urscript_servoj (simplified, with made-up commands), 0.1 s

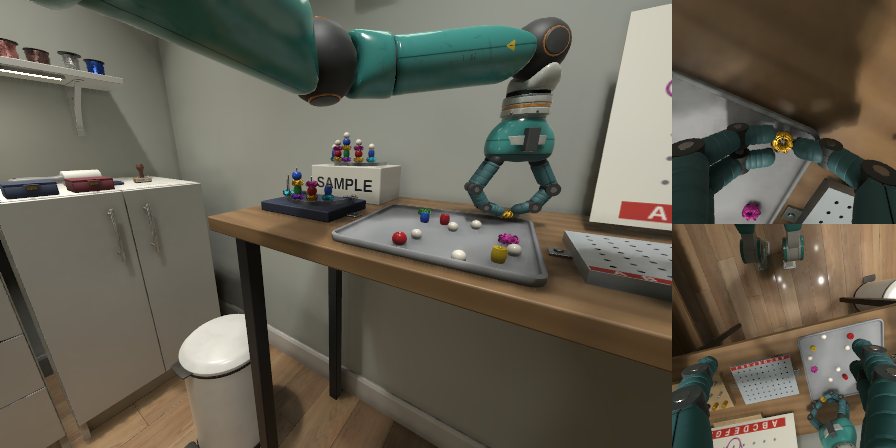R joints 145 40 -70 100 120 -99 6, 370 41 1045, 0 0 -100, 0 100 0, 126, tips 0 -75 146, 12 74 147, -12 74 147. L joints 106 47 -61 69 -98 95 -13, 636 155 819, 1 0 -100, 55 -84 1, 14, tips 0 17 129, 12 -15 131, -12 -15 130. Torso joints 353. Base. Camera 157 66 920, 67 68 -28, 71 -70 0
right: servoj([2.5265, 0.7015, -1.2151, 1.7384, 2.1004, -1.7193, 0.1039])
right: rq_move(0)
right: set_thumb([0.000, -0.075, 0.146])
right: set_index([0.012, 0.074, 0.147])
right: set_middle([-0.012, 0.074, 0.147])
left: servoj([1.8428, 0.8207, -1.0689, 1.1959, -1.7084, 1.6651, -0.2322])
left: rq_move(226)
left: set_thumb([0.000, 0.017, 0.129])
left: set_index([0.012, -0.015, 0.131])
left: set_middle([-0.012, -0.015, 0.130])
set_torso([0.353])
set_base([0.000, 0.000, 0.0000])

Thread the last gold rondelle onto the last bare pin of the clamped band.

right: servoj([2.5274, 0.6996, -1.2154, 1.7372, 2.1004, -1.7194, 0.1046])
left: servoj([1.8453, 0.9033, -1.0417, 1.2851, -1.6763, 1.7082, -0.1610])
left: rq_move(233)
left: set_thumb([0.000, 0.015, 0.129])
left: set_index([0.012, -0.014, 0.130])
left: set_middle([-0.012, -0.014, 0.130])
